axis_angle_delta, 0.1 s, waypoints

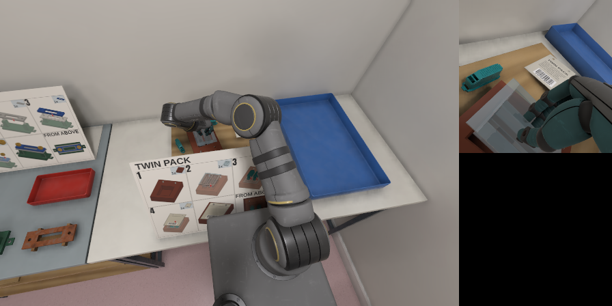R 536 165 78, 14 8 -99, 23 -97 -4, 7, tips 13 29 105, 18 49 105, 4 49 106. Base. Head -10 57. Camera 9 148 732, 53 -9 -84, -17 -99 0

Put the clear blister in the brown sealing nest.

position: 0.2 0.3 -0.8; rotation: -0.87 0.49 0.00 5.5; gripper: 0.0; thumb: 0.0 1.0 -0.3; index: 0.0 -0.5 -0.2; middle: -0.1 -0.4 -0.2
base: 0.0 0.0 0.0
head: 0.1 -0.1
